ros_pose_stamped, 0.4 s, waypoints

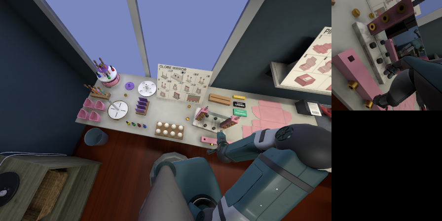R 355 275 95, 35 -12 -93, 34 94 0, 58, tips 15 10 125, 24 83 125, 6 83 125. Base. Head 80 67. Camera -49 231 913, 7 38 -92, 99 -17 0
pose: {position: {x: 0.3551, y: 0.2749, z: 0.0948}, orientation: {x: 0.168, y: 0.967, z: -0.032, w: 0.189}}
gripper: {position: 0.0584}
thumb: {thumb_x: 0.0148, thumb_y: 0.0099, thumb_z: 0.1245}
index: {index_x: 0.0239, index_y: 0.0834, index_z: 0.1253}
middle: {middle_x: 0.0065, middle_y: 0.0832, middle_z: 0.1254}
base: {forward: 0.0000, left: 0.0000, turn_left: 0.000}
head: {pan: 1.398, tilt: 1.169}

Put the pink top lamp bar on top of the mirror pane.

pose: {position: {x: 0.3599, y: 0.2699, z: 0.0397}, orientation: {x: 0.175, y: 0.966, z: -0.035, w: 0.189}}
gripper: {position: 0.0583}
thumb: {thumb_x: 0.0149, thumb_y: 0.0100, thumb_z: 0.1246}
index: {index_x: 0.0238, index_y: 0.0835, index_z: 0.1253}
middle: {middle_x: 0.0064, middle_y: 0.0839, middle_z: 0.1252}
base: {forward: 0.0002, left: 0.0000, turn_left: 0.000}
head: {pan: 1.397, tilt: 1.169}
